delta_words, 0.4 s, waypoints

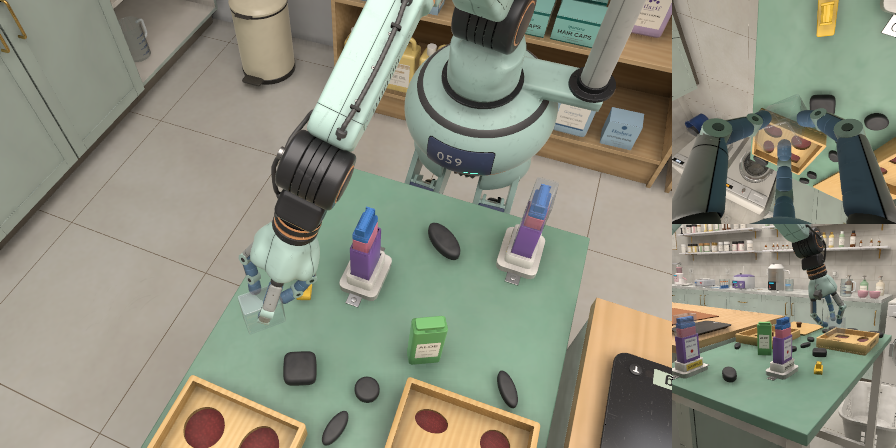R -126 716 401, -33 93 -14, 76 17 -63, 36, tips 0 -25 146, 22 12 146, -23 14 146. Camera 1678, -3 80 60, 100 4 0

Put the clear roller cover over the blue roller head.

R right 88 up 88 away 79 ccw 26 close 15t500509497i493496497m510491496
